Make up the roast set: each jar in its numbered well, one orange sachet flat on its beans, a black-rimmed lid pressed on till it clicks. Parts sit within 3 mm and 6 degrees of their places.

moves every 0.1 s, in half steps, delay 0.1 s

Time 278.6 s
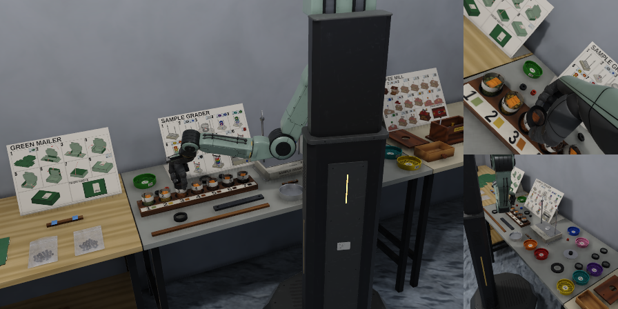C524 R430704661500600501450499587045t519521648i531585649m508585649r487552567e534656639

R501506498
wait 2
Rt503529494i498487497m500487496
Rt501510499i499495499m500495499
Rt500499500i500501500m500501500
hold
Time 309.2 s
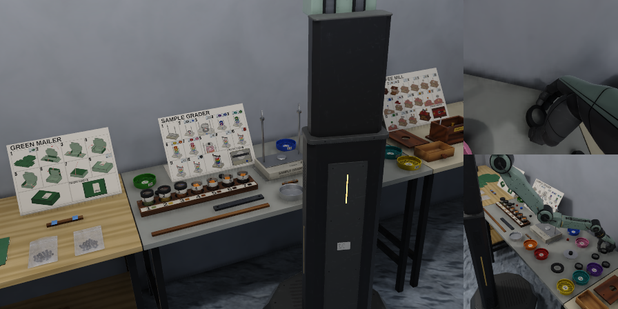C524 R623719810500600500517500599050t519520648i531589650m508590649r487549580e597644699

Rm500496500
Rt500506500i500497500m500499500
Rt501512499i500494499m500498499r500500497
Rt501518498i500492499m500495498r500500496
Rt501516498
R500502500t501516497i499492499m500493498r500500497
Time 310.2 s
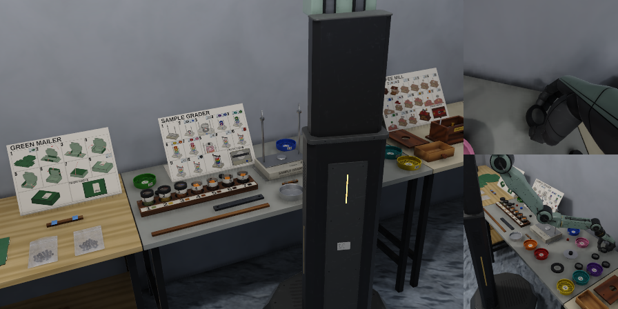C524 R622716810500600500517500599047t519522649i531588650m508588649r487549573e596645698

R456436469500498500500
R444438461r500501497
R435442453499498502500
R426444449
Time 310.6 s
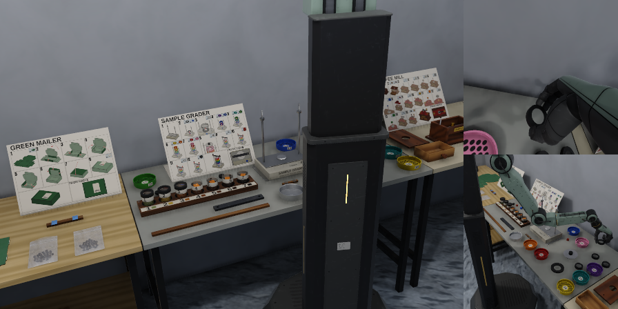C524 R613702804501600502516498599047t519522649i531588650m508588649r487550570e591652689

R421446448496498502500r500501499
R420450446
R417454444
R415458442496498502500
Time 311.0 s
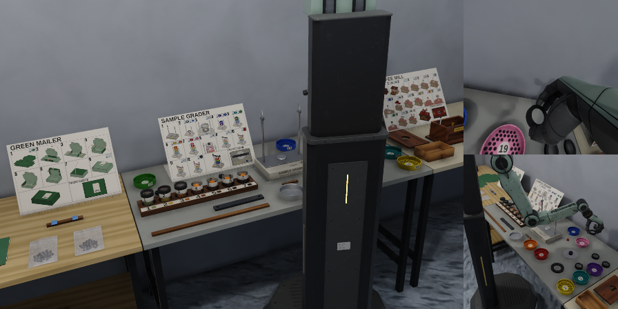C524 R597689792501600502514498599047t519522649i531588650m508588649r487551568e584657679

R415460442494498501500
R415464442
R415466442496500502500
R412468443
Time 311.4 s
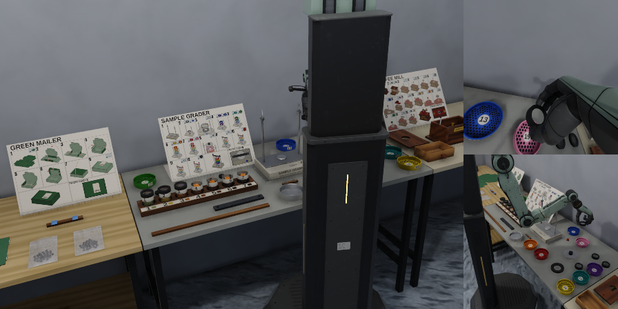C524 R578680779501600500514500599047t519522649i531588650m508588649r487551568e578661671

R411472441496498502500
R409476440494498501500
R411478441
R411482441496498502500
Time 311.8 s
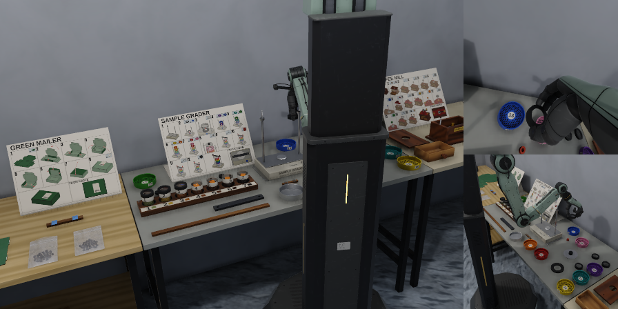C524 R559674766500600499513501599047t519522649i531588650m508588649r487551568e573662665

R408484442495498503500
R407488440
R408492439496498502500
R408494439
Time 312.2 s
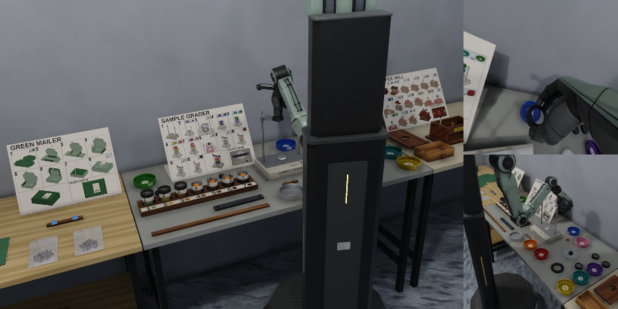C524 R539670752500600497513503599047t519522649i531588650m508588649r487551568e569663661

R408498439497498500500
R408502439497496500500
R409504437496496502500
R410506436
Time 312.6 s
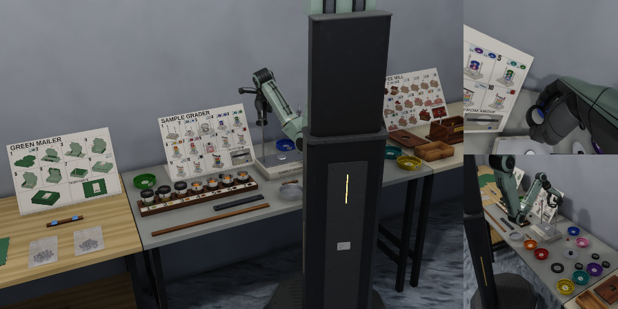C524 R519670739500600496511504599047t519522649i531588650m508588649r487551568e563663657

R412510434497496500500
R412514434t502516498m500493499
R414516434499496502500
R419520432499494502500
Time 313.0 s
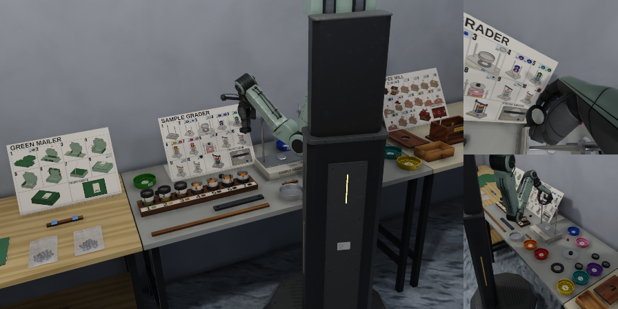C524 R499672724500600495509505599047t519522649i531588650m508588649r487551568e557662655

R421524429499494502500
R424526426499494502500
R426528426499494502500
R429530423502492501500
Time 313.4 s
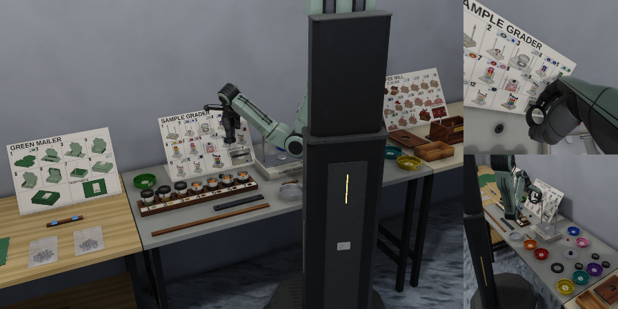C524 R481677708500600495505505600047t520522649i531588650m508588650r487551568e552661651

R433534421502492501500
R436536421502492501500
R437536419502490501500
R440538419502490501500
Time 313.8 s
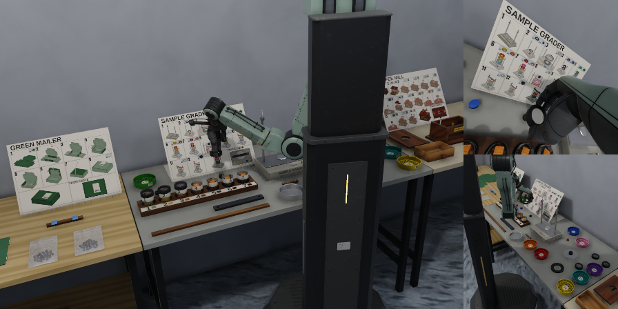C524 R466684691501600497500503600047t520522649i531588650m508588650r487551568e547661646

R442540420502492501500
R444536427503492503500
R449530437
R460522454500496503500
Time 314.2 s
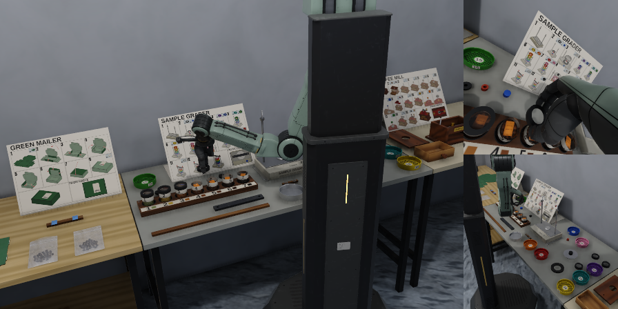C524 R452694672501600501493499600047t520522649i531588650m508588650r487551568e540658640

R472514471
R487506487499498502500
R497500497
hold
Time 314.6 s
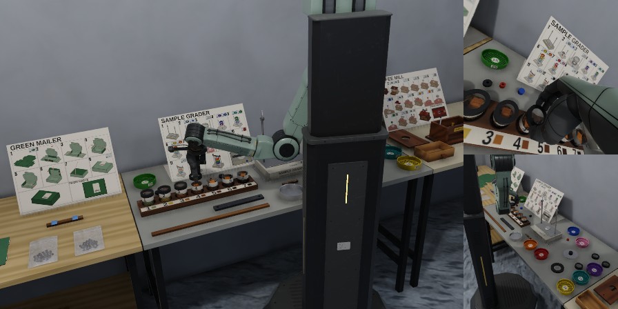C524 R446697666500600501491499600047t520522649i531588650m508588650r487551568e537657638

hold
R503514503
R505528504
R503530503
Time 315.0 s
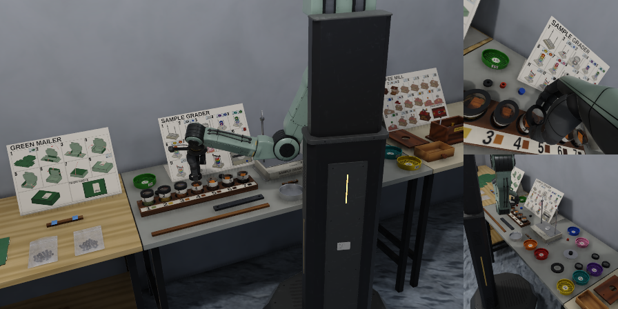C524 R446698666500600501491499600047t520522649i531588650m508588650r487551568e538657638

R502522501
R500516500
R500514500
R500512500
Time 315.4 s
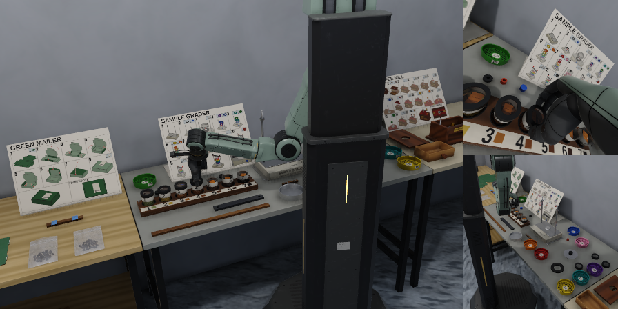C524 R447703666500600501491499600047t520522649i531588650m508588650r487551568e539658639

R500512500
hold
hold
R501512498t502519496i498490498m500491498
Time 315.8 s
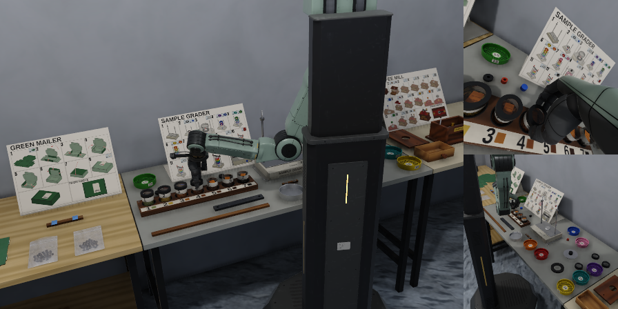C524 R447704667499600501491499600047t520522649i531588650m508588650r487551568e539658639

R501514498t503531492i498484497m500486496
R501520498t504535490i498482496m499484495
R501526498m499483495
R503526500t503535490
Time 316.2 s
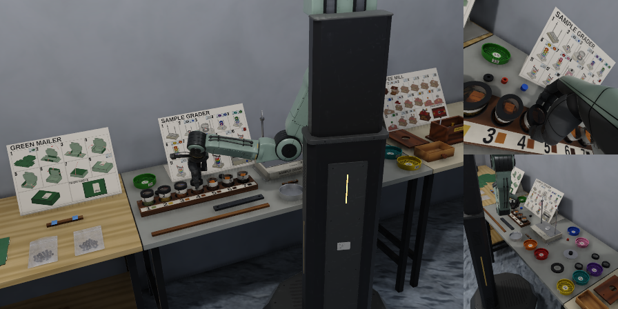C524 R447705666499600501491499600045t520523648i531588650m508587649r487551568e539658639

R503524500
hold
R503522500
R503512500
R503502500
R502488501
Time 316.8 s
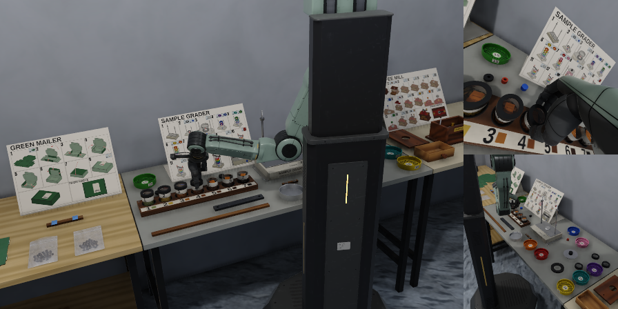C524 R447705666499600501491499600045t519523648i531588650m507587649r487551568e539658639

R502474501
R500476500
hold
hold
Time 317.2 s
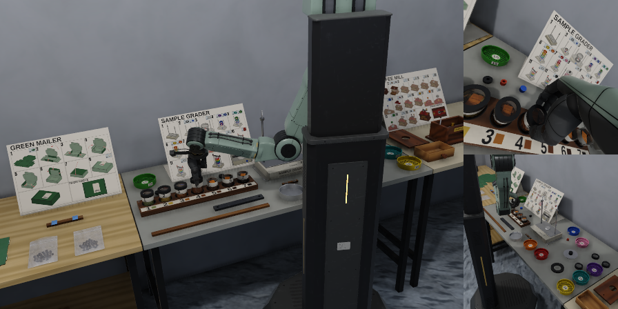C524 R447701667500600501491499600045t519523648i531588650m507587650r487551568e539658639

hold
R501512498500510500500
R503522497500518500500
R501520498500512500500
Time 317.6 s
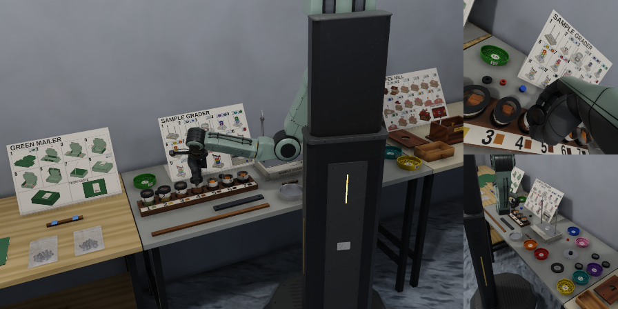C524 R447702666500600501494499600045t519523648i531588650m507587650r487551568e538657638

R500514500
hold
hold
hold
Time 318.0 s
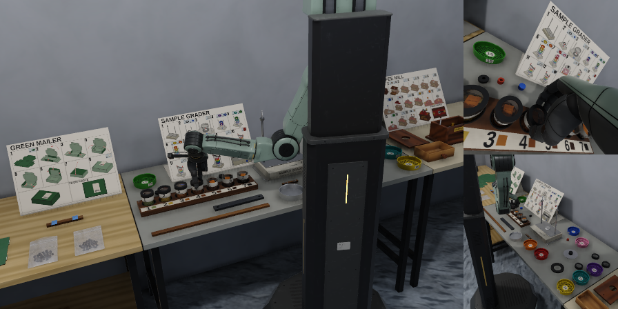C524 R447704666500600501500499600045t519523648i531588650m507587650r487551568e537657638

Rt502527494i499487497m500487496
Rt501509499i500495500m500496499
Rt500499500i500501500m500501500
hold
Ri499501500
